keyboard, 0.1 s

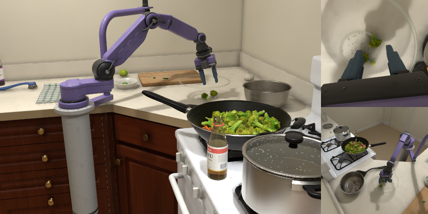R 229 462 1748, 26 97 4, 94 -24 -25, 49. Camera 1463, -1 32 95, 100 3 0

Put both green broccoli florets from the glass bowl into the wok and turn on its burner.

> d1 f3
